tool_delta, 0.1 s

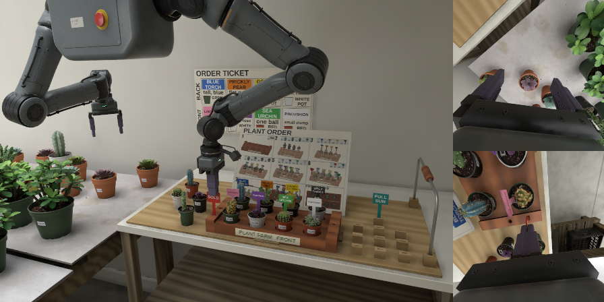R -56 431 1051, 0 100 0, -36 0 -93, 1. L -488 295 1379, 0 100 0, -92 0 -40, 94. Base. Camera 567, -1 27 96, 100 3 0

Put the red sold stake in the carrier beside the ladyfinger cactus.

R500500500500500500515 L500500500
